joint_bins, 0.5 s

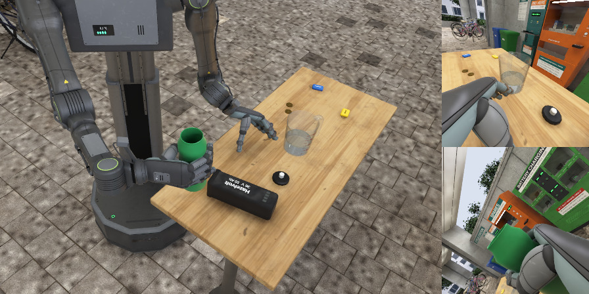R joints 59 -9 46 89 -75 11, 665 233 344, -71 71 0, 71 71 0, 19, tips 19 34 145, 25 75 147, 5 67 147, -15 74 143, -33 103 129. L joints -11 9 135 -38 -104 113, 405 476 75, 59 22 -78, 42 -90 6, 114, tips 5 24 141, 26 -133 145, 5 -141 146, -16 -139 140, -36 -131 117. Torso joints 887. Camera 1357 141 1042, -69 14 -71, 14 99 6

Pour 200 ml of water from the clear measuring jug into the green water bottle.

129 128 126 129 128 127 9 127 128 129 128 128 128 128 128 128 127 129 129 128 128 128 86 131 130 90 160 198 255 128 128 128 128 128 128 128 128 128 128 128 128 128 128 128 128
